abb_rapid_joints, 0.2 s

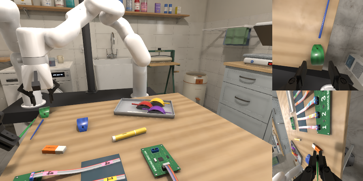R joints 11 34 -10 92 57 67 -27, 652 -146 86, -1 71 -71, 0 -71 -71, 6. L joints -88 -30 142 99 21 58 62, 343 -169 72, 0 0 -100, 26 -97 0, 54. Camera 1013 92 309, -93 21 -32, 22 98 0
T_ROB_R: MoveAbsJ [11.4,33.8,-10.3,92.3,56.9,67.2,-27.3], vmax, fine, tool0;
T_ROB_R: g_MoveTo 5.6;
T_ROB_L: MoveAbsJ [-87.6,-30.4,141.9,99.0,21.5,57.8,61.6], vmax, fine, tool0;
T_ROB_L: g_MoveTo 54.1;

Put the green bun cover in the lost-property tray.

T_ROB_R: g_MoveTo 0.0;
T_ROB_L: MoveAbsJ [-87.6,-31.0,142.0,99.7,22.1,56.7,61.1], vmax, fine, tool0;
